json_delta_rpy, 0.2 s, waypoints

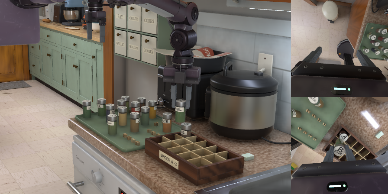R 463 -432 158, 0 1 -100, 67 -74 0, 33. L 510 241 292, 0 0 -100, 0 -100 0, 110. Base. Camera -370 -1468 527, 54 80 -25, 83 -55 1

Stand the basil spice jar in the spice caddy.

{"right": {"position": {"x": 13.7, "y": -35.0, "z": 0.7}, "rotation": {"roll": -0.3, "pitch": -0.2, "yaw": 0.0}, "grip": 0.20}, "left": {"position": {"x": -0.1, "y": 0.1, "z": -0.2}, "rotation": {"roll": -0.1, "pitch": 0.0, "yaw": 0.0}}, "base": {"forward": 0.1, "left": -0.1, "turn_left": 0.0}}
